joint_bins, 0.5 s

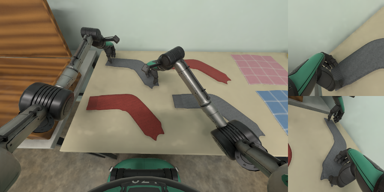R joints 42 15 -33 98 26 -80 9, 567 -40 809, -1 -1 -100, 88 47 -1, 48, tips 15 15 124, 21 78 126, 4 79 125, -12 79 122, -28 81 109. L joints 66 12 -23 49 23 -64 3, 743 206 813, 0 1 -100, -99 10 0, 48, tips 15 -16 124, 21 -78 126, 4 -78 125, -12 -79 122, -28 -81 109. Torso joints 200. Base. Head 0 45. Camera 156 0 1236, 57 0 -82, 0 -100 0

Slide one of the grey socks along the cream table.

126 128 127 127 127 131 128 127 128 128 128 128 128 128 128 128 128 128 128 128 128 128 128 128 127 128 124 129 132 125 126 128 128 128 128 128 128 128 128 128 128 128 128 128 128 128 128 128 128 128 128 128
